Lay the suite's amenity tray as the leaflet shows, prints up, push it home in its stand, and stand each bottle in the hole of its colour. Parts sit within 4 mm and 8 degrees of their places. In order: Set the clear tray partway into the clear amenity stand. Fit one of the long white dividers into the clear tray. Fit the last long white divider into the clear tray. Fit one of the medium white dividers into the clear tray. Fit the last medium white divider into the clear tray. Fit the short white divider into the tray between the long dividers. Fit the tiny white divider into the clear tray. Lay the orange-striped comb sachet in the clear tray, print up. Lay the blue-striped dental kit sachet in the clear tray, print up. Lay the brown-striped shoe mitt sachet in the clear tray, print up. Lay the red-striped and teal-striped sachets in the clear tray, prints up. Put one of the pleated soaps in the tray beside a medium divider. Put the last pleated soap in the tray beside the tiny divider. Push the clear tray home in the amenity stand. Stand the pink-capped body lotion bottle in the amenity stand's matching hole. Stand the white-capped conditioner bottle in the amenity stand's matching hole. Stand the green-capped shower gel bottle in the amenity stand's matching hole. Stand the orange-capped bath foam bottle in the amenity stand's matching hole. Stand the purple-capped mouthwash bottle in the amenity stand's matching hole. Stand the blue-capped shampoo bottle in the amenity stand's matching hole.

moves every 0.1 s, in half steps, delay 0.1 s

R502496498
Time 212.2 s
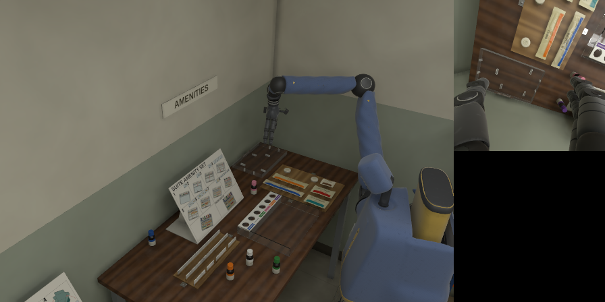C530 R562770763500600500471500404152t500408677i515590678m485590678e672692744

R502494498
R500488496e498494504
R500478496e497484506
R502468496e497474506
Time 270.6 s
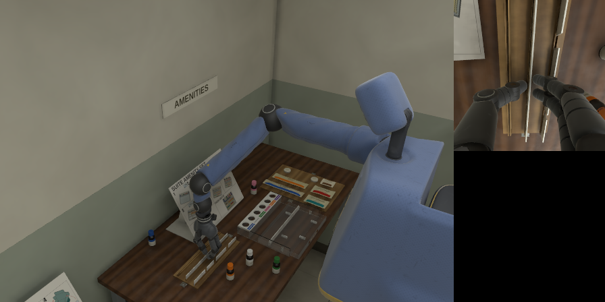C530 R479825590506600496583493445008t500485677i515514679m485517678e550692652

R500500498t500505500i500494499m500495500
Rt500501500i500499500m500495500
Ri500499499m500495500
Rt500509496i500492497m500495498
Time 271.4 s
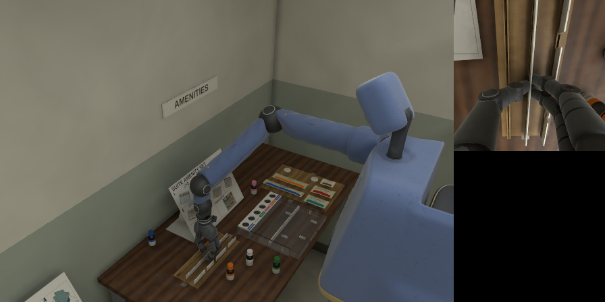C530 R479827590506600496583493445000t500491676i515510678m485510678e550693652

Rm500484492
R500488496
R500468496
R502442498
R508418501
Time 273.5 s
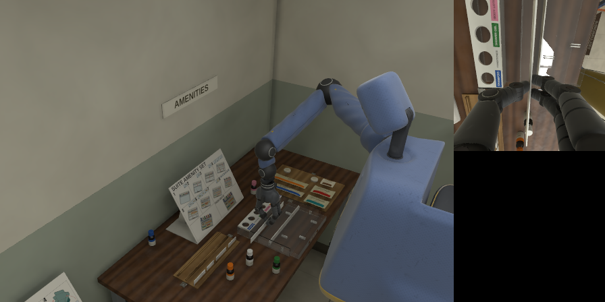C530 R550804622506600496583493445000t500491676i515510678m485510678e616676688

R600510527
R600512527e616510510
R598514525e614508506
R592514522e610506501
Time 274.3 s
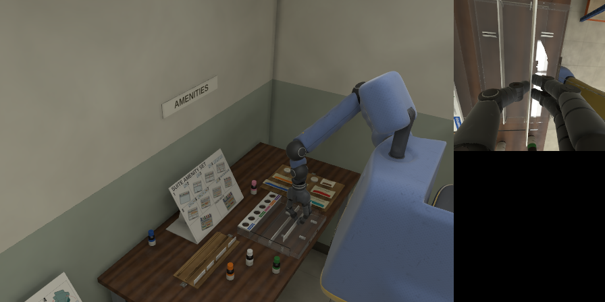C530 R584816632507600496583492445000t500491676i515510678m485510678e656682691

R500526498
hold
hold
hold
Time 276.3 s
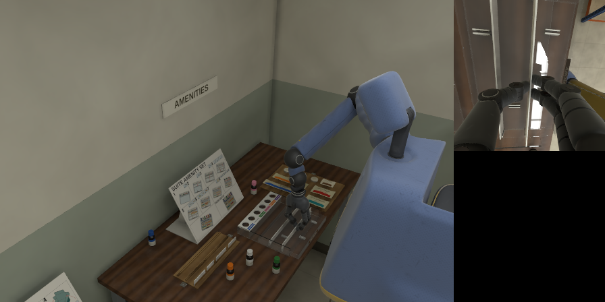C530 R584822632508600497583492444000t500491676i515510678m485510678e653686691

R498502498500498502500
R500504498
R502506498
R502516498500502500500e506506501
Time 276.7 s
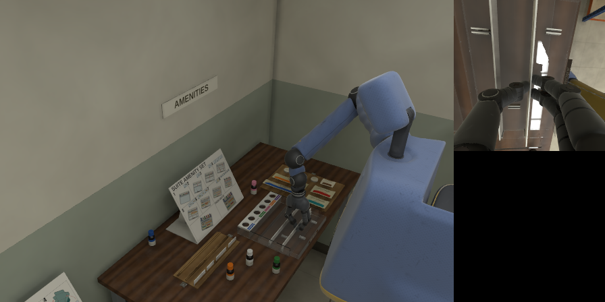C530 R584824632507600497583492445000t500491676i515510678m485510678e654687691

R500524498e500510500
R500516498e504508500
Re508502501
R502502498
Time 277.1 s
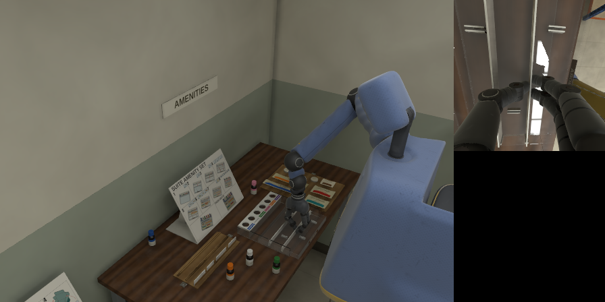C530 R584827632507600496583492444000t500491676i515510678m485510678e653688691

hold
Rt500515493i500486494m500487494
Rt500505498i500495498m500495498
Rt500499500i500501500m500501500
Rt500498500i500502500m500502500
Rt500497500i500503500m500503500
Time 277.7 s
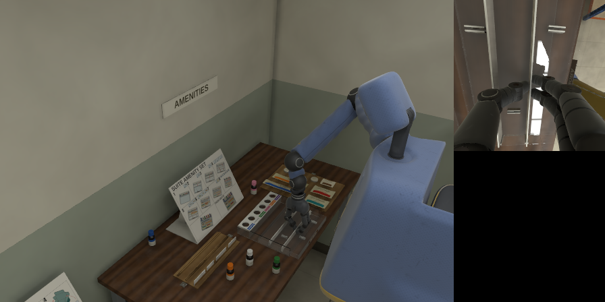C530 R584827632507600497583492444001t500489676i515512678m485512678e653688691

Rt500496500i500504500m500504500
Rt500486500i500511500m500512500
Rt500481500i500512500
Rt500481500
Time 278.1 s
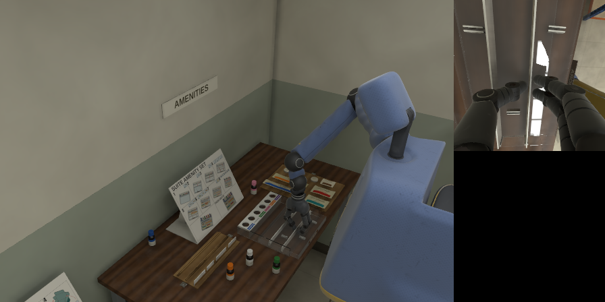C530 R584828632507600497583492444021t500478676i515521678m485522678e653688691

Rt500486500m500504500
R500494498
R500470498t500496501
R496442496t500503501
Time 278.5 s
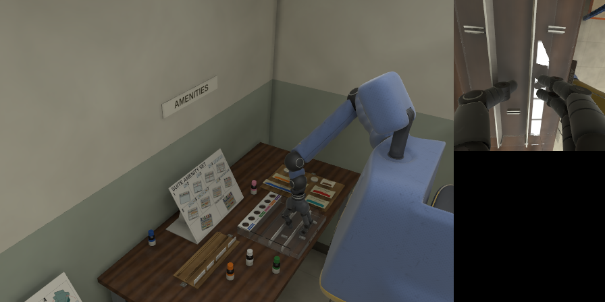C530 R584825632507600497583492444038t500465676i515526678m485525678e654687691

R483418486t500507501e504462502
R466416475t500507500e474460504
R435436460t500505500
R412466448
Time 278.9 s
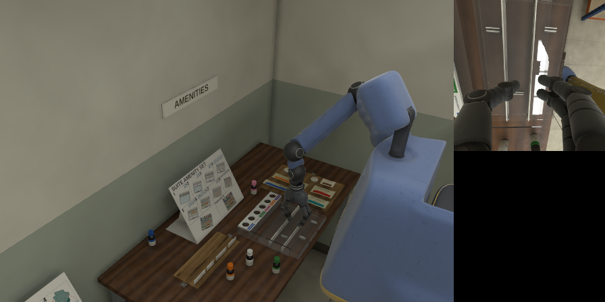C530 R577810628506600497583493444031t500472677i515526678m485526678e647680691

R401482443
R402486443498498500500e380492490
R404486444e387492484
R407486442e390494476
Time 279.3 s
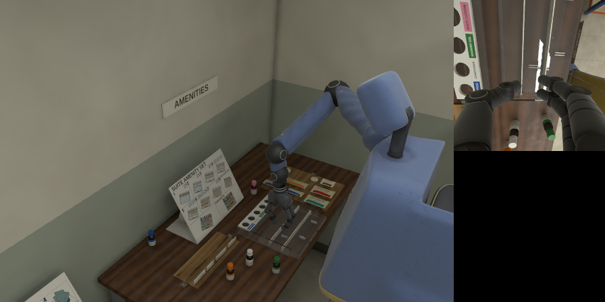C530 R556807617507600496583492445030t500473677i515526678m485526678e619678688

R405486442e392496475
R405488442e396496471
R405492442
R407496438
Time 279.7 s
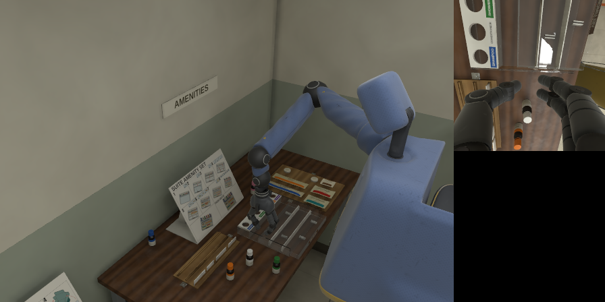C530 R535805605507600496583492445030t500473677i515526678m485526678e594677681

R407498436
R410502432e404512454
R411506432e406510450
R411506432
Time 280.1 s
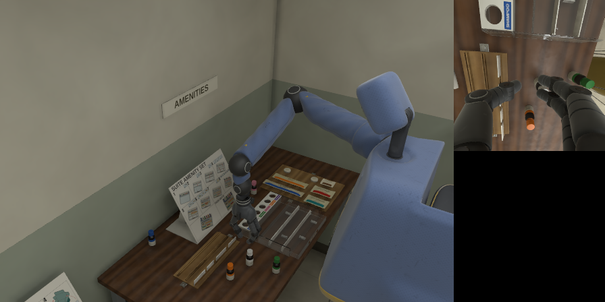C530 R516806591507600496583492445030t500473677i515526678m485526678e572679670

R412506430500500504500
R413506432
R411506432e421512437
R412506430e420510431
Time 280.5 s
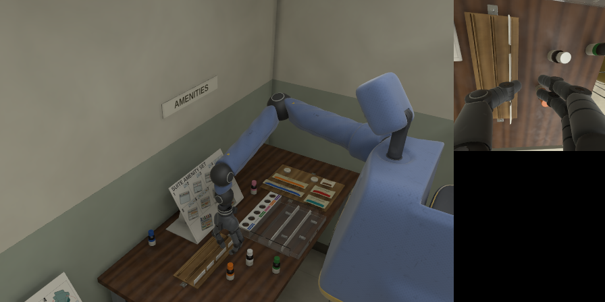C530 R499808579506600496583493445030t500473677i515526678m485526678e559682660

R412508430e426512429
R413508432
R419506439
R432508448
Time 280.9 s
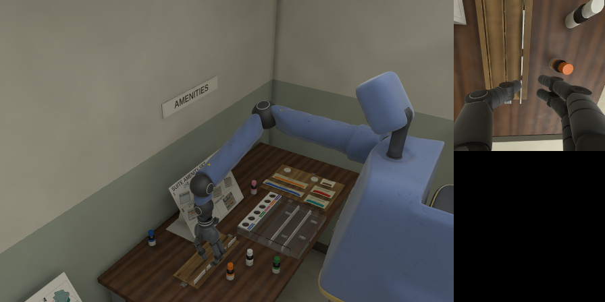C530 R478810563507600496583492445030t500473677i515526678m485526678e539685641

R455516464
R480522480
R495516494
hold
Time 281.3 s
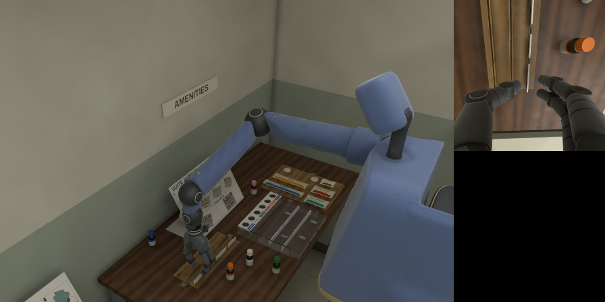C530 R472814558506600496583492445030t500473677i515526678m485526678e534688635

hold
hold
R500516496t500504500i500495500m500496500
R500534496t500505500
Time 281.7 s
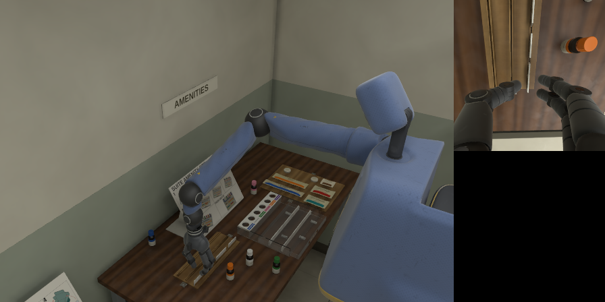C530 R471814558506600496583493445030t500473677i515526678m485526678e534688635

R502546496t500505500i500495500m500496500
R502546496t500505500i500494500m500495500
R502538498t500505500i500495500e497522492
R500526498t500505500i500494500m500495500
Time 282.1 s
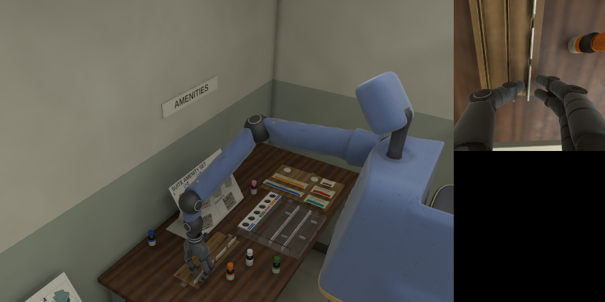C530 R471825558506600496583493445015t500481677i515518678m485519678e533695633

R500512498t500505500i500494500m500495500
Rt500505500i500494500m500495500
R502498498t500505500i500494500m500495500
Rt500505500i500494499m500495500
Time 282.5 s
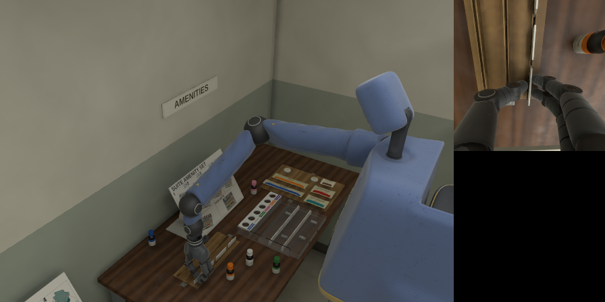C530 R471827558506600496583493445003t500487677i515512679m485514678e533696632

Rt500505500i500500499m500495500
Rt500499500i500500499m500495500
Rt500504498i500494498m500497499
Rt500513494i500487496m500491496
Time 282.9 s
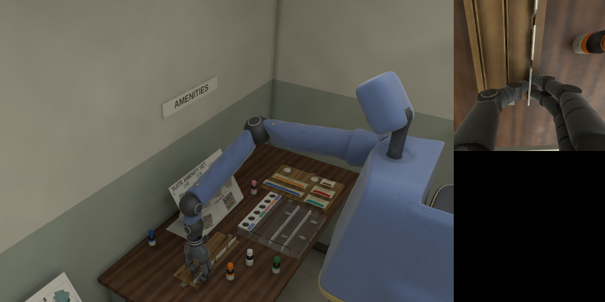C530 R472827558506600496583493445001t500488677i515511678m485511679e533696632

Rt500521490i500483493m500486493
Rt500522488i500482492m500484492
R500494498
R500478498t500521489i500482492
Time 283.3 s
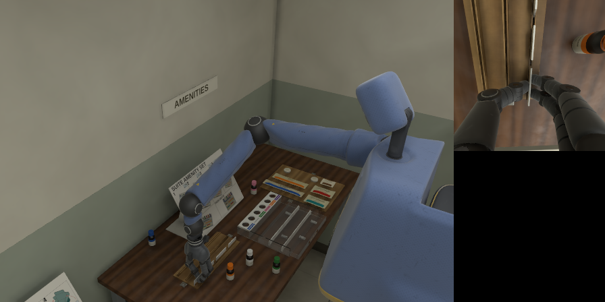C530 R472827558506600496583493445000t500490676i515510678m485510678e533696632

R502454498
R508428501502502500500
R517414508500508500500
R546430524500518500500
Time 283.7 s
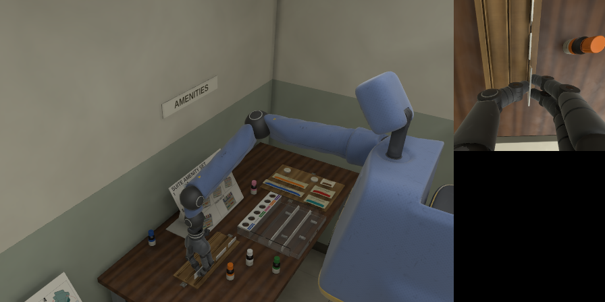C530 R473813559505600496582494443000t500490676i515509678m485510678e535688637

R575458543500530500500e560482571
R592476554500536498500e572494578
R596484556498538498500e580502579
R596488554498536498500e586504578
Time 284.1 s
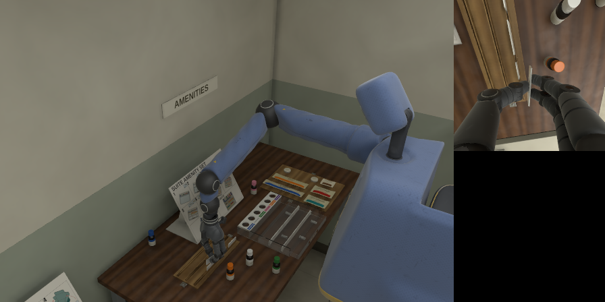C530 R491807570503600495565494425000t500490676i515509678m485510678e550685653

R594486554498536498500
R594488552500538498500
R594490552500538498500
R596494550498536498500
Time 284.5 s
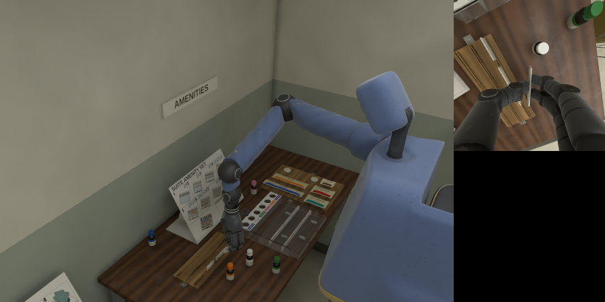C530 R508805580502600494545494411000t500490676i515509678m485510678e565685665

R598496551498536498500e603504557
R598498549500538498500e602500551
R596500546500538498500e610506550
R599506545500536498500e618510548
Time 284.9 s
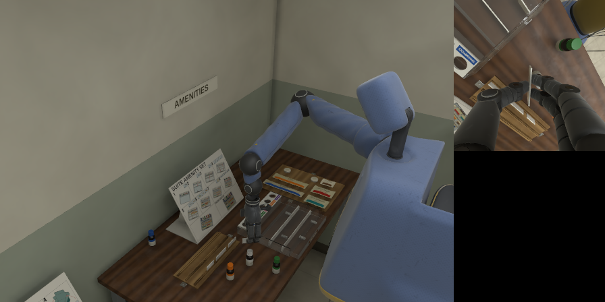C530 R529804592500600493519493402000t500490676i515509678m485510678e586686677

R600508547500536498500e621510541
R601508545500538498500e629506539
R599506543498538498500e634506532
R599506543500536498500e636506526
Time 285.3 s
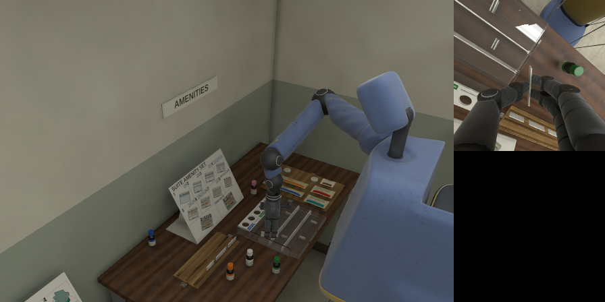C530 R553806603498600492488492401000t500490676i515509678m485510678e619688688

R601508545500536498500e643506518
R599508545500536500500e650502511
R599506545500536500500e656500503
R597504542500536498500e653498495
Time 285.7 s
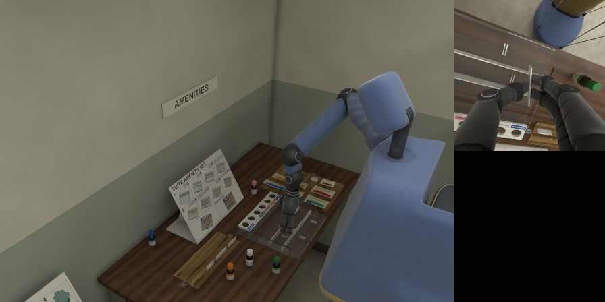C530 R574809613496600493462492408000t500490676i515509678m485510678e649689691

R591510540500534498500e646498488
R564526528500524500500
R535538515502514500500
R514540505
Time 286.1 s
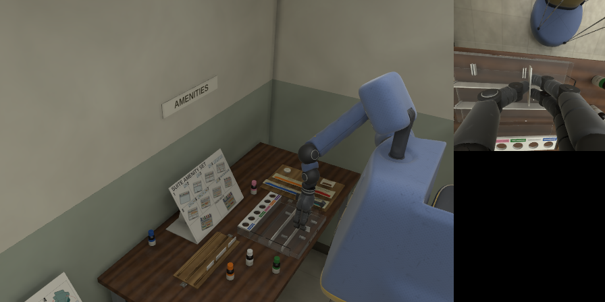C530 R588814620494600494446492416000t500490676i515509678m485510678e670690689

R504536500500502498500
R500518496
R502504496
hold
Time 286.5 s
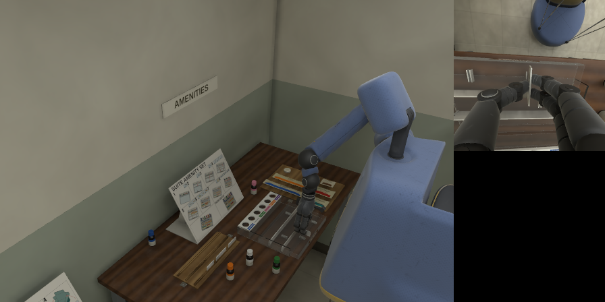C530 R589819621495600494445492417000t500490676i515509678m485510678e670692688

hold
R502498496
R504500496
R504502496500502500500
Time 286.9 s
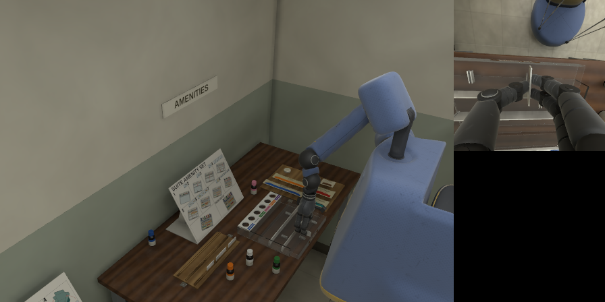C530 R589819620495600494445492417000t500490676i515509678m485510678e670693688

hold
R500500498
R498502498
R496502498
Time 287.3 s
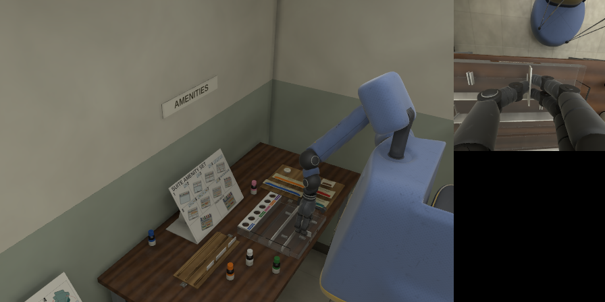C530 R590820620495600494444492417000t500490676i515509678m485510678e670693688

R494502499
R496506498t500520490m500483492
R498512496
R500514496
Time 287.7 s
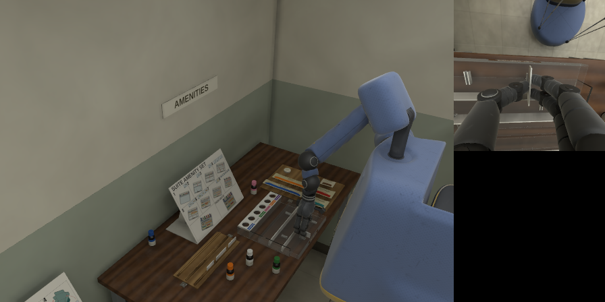C530 R589822620495600494444492417000t500490676i515509678m485510678e669694688

R502514496
R504508498
R504502500
R500500498500500502500
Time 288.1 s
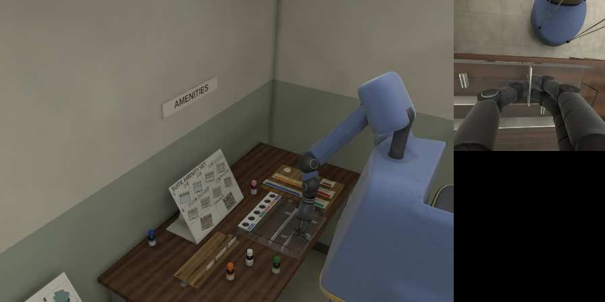C530 R589825621495600494444492417000t500490676i515509678m485510678e669695688

R499500494
R499502494
R500504498
R500508498
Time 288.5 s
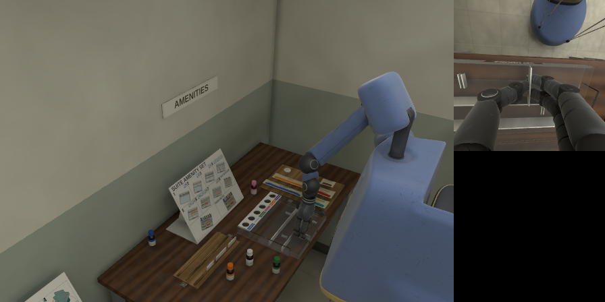C530 R589826620495600493444492417000t500490676i515509678m485509678e669695688

R502510498e502498498
R502506498
hold
R500500496
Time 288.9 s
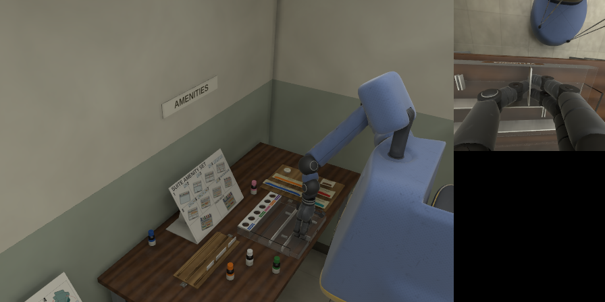C530 R589827621495600493444491417000t500490676i515509678m485510678e669695688

hold
Rt500515493i500487494m500487494
Rt500505498i500495498m500496498
Rt500499500i500501500m500501500
Rt500498500i500502500m500502500
Rt500497500i500503500m500503500
Rt500496500i500504500m500504500
Rt500487500i500513500m500511500
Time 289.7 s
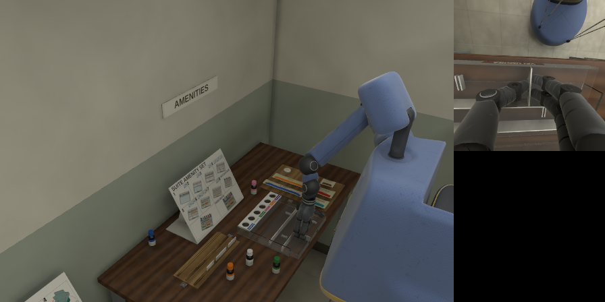C530 R589827621495600493444491417003t500487676i515512678m485513678e669695688

Rt500483500i500513500m500512500
Rt500489500
Rt500494500i500504500
R500494498t500497501
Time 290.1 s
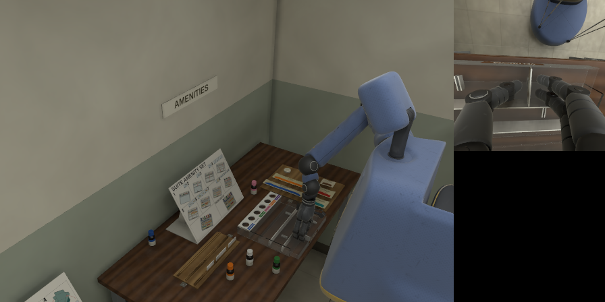C530 R589827620495600493444491417030t500473676i515525678m485524678e669695688

R500472498
R498444496500498500500t500501500
R487422493500492500500
R469418487500486498500t500502500
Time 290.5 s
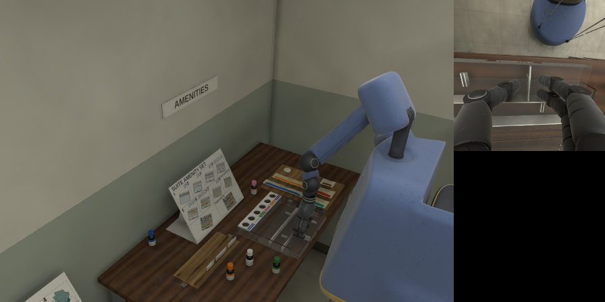C530 R589820620494600493445491417032t500471677i515525678m485525678e670692688

R445442481500476498500e435478510
R428476476502466498500t500501500e401492512
R418494473502462498500e391500511
R420498471500462500500e396502501
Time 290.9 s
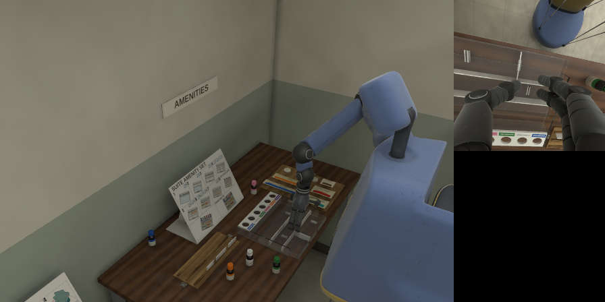C530 R579810617496600493460492409030t500472677i515525678m485525678e657689690

R422496471500464500500
R424496471500464500500
R424496473502464500500
R422498473502462500500
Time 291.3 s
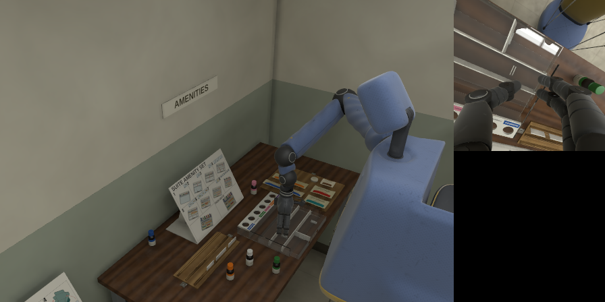C530 R560810611499600492489492401030t500473677i515526678m485525678e628689689

R420498473500462502500e415496487
R420496473500462502500
R422496473502464502500
R424496473502464500500
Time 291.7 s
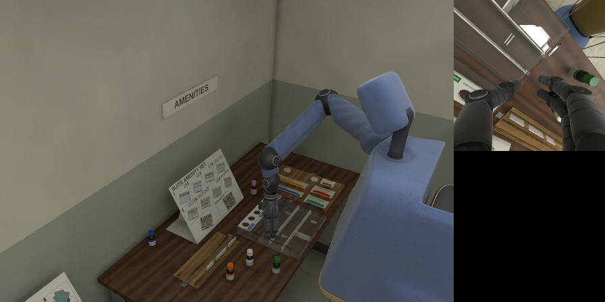C530 R545810607501600492514492401030t500473677i515526678m485525678e613689687

R424498473500464500500
R422498473500464500500
R422498473502462502500e424492471
R422496471502462502500e423488467
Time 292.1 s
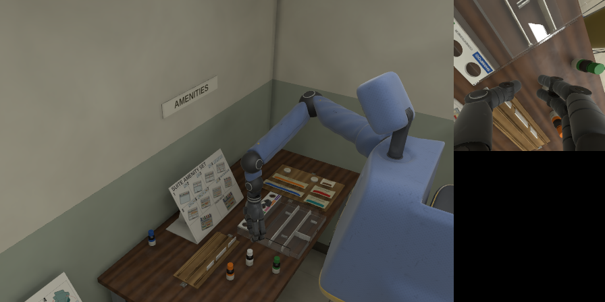C530 R528810602503600493540492409030t500473677i515526678m485525678e594688681

R422496471502464502500
R422496473502464502500
R422496473500464502500
R426496474500464500500
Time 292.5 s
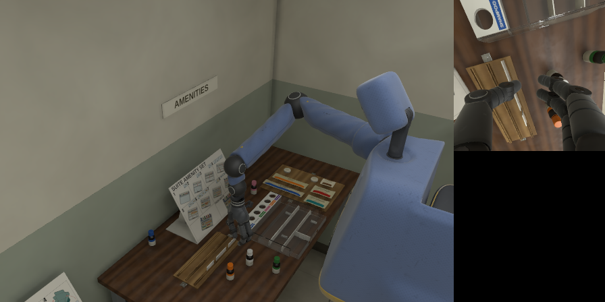C530 R511810596504600495564493423030t500473677i515526678m485525678e577686672

R432498476502466502500
R442502479502472502500
R461512487502482502500e464498475
R479520490500490502500e479510484
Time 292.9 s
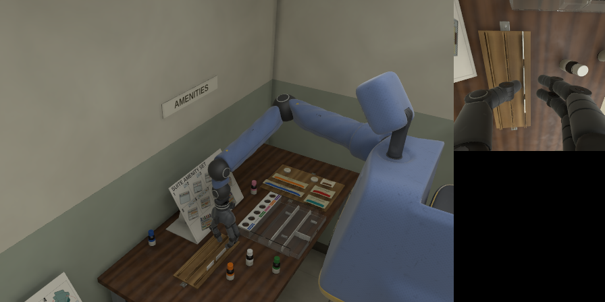C530 R496810592506600496580493441030t500473677i515526678m485525678e564685664

R494514495
hold
hold
R500498496502500500500
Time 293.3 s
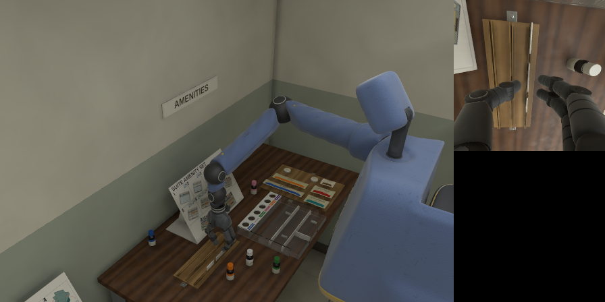C530 R494813591505600496583493445030t500473677i515526678m485525678e561686662

hold
hold
R500516498t500504500i500495500m500496500
R500536498t500505500m500495500
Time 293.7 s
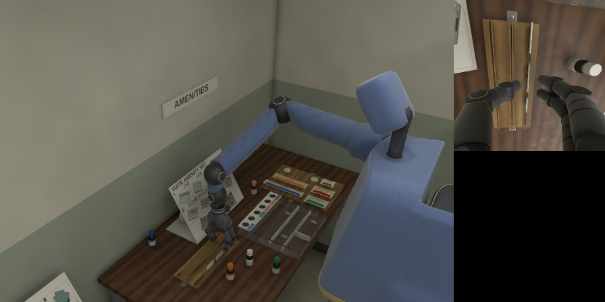C530 R493814591505600496583494445030t500473677i515525678m485525678e561687662

R502548498t500505500i500494500
R500546498500500500500t500505500i500494500m500495500
R500540498t500505500i500494500m500495500
R500526496500500500500t500505500i500494500m500495500
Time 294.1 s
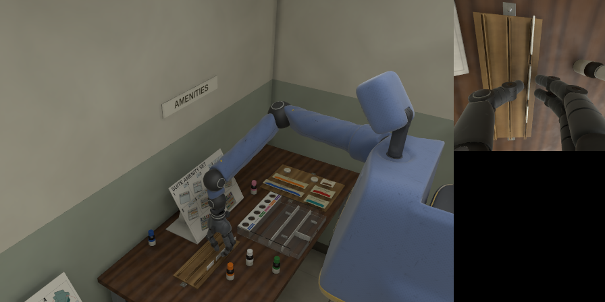C530 R493824591506600496583493445017t500480677i515518678m485519678e560694660

R502512496t500505500i500494500m500495500
Rt500505500i500494500m500495500
Rt500505500i500494500m500495500
Rt500505500i500499499m500495500
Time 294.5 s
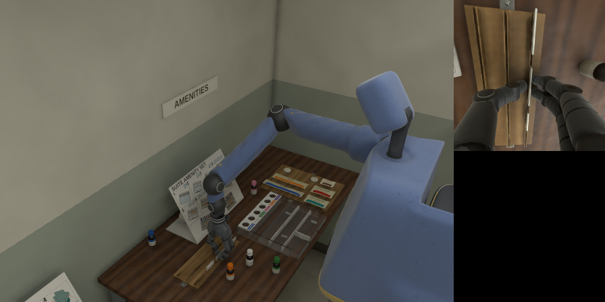C530 R494827591506600496583493445004t500486677i515512679m485513678e560695660

R500498498t500505500m500495500
Rt500501500i500497499m500499500
Rt500508496i500490497m500494497
Rt500516492i500484494m500487494
